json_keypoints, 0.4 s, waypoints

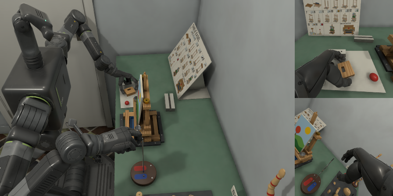R 370 -313 311, 39 18 -91, 82 38 42, 46, tips 15 16 124, 24 77 125, 6 77 125, -10 40 66, -21 39 59. L 356 273 26, 22 -50 -84, -91 -41 0, 67, tips 15 -6 124, 24 -88 125, 6 -89 125, -10 -41 65, -22 -39 60. Base. Camera 409 -800 1021, 3 71 -71, 100 -5 0
{"right": {"points": [324.0, -333.8, 419.9, 343.2, -325.4, 297.2, 397.4, -300.0, 325.2], "thumb": [14.6, 16.2, 124.4], "index": [23.8, 77.2, 125.3], "middle": [6.5, 77.4, 125.3], "ring": [-9.6, 40.5, 66.1], "little": [-21.4, 39.3, 59.4]}, "left": {"points": [329.5, 333.1, 126.8, 316.8, 255.4, 26.3, 396.2, 291.2, 26.3], "thumb": [14.7, -6.2, 123.9], "index": [23.8, -87.9, 125.0], "middle": [6.2, -88.5, 124.9], "ring": [-9.9, -40.6, 65.5], "little": [-21.5, -38.8, 59.5]}, "base": [0.0, 0.0, 0.000]}

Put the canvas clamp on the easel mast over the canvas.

{"right": {"points": [324.2, -333.7, 420.0, 343.4, -325.2, 297.3, 397.3, -300.0, 325.1], "index": [23.8, 77.4, 125.3], "middle": [6.4, 77.4, 125.3], "little": [-21.2, 39.4, 59.4]}, "left": {"points": [329.8, 333.0, 126.9, 325.2, 259.0, 26.4, 388.3, 287.6, 26.4], "thumb": [14.7, -14.5, 123.9], "index": [23.8, -77.9, 125.0], "middle": [6.1, -80.1, 124.9], "ring": [-10.0, -40.6, 65.4], "little": [-20.9, -39.0, 59.0]}, "base": [0.1, 0.1, 0.000]}
